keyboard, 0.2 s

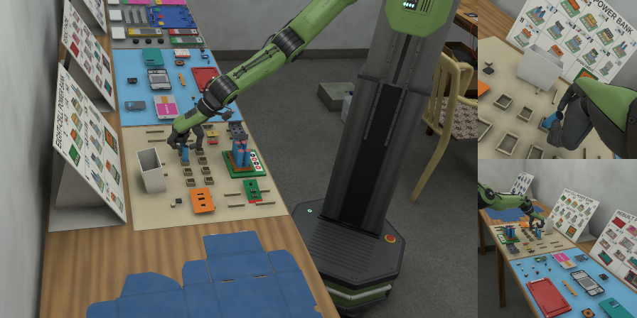R -75 870 1223, 0 100 0, -98 0 -20, 10, tips 18 29 107, 18 65 108, 6 43 74, -10 40 66. Base. Camera 922, 6 59 81, 99 -10 0

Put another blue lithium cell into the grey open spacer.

> x7 thumb 0 1 0 index 0 -2 0
